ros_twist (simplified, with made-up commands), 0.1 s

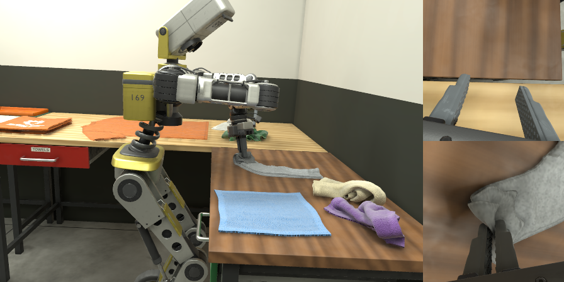R 322 34 837, 16 -27 -95, 48 -82 31, 6. L 368 291 919, -10 -46 -88, -98 22 0, 55. Base. Camera 135 -1266 1184, 5 97 -22, 100 -4 5

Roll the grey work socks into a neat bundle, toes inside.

right_twist: {linear: {x: 0.019, y: -0.036, z: 0.053}, angular: {x: 0.46, y: 0.22, z: 0.00}}
right_gripper: {position: 0.006}
left_twist: {linear: {x: 0.000, y: 0.000, z: 0.000}, angular: {x: 0.00, y: 0.00, z: 0.00}}
left_gripper: {position: 0.055}
cmd_vel: {linear: {x: 0.000, y: 0.000}, angular: {z: 0.00}}
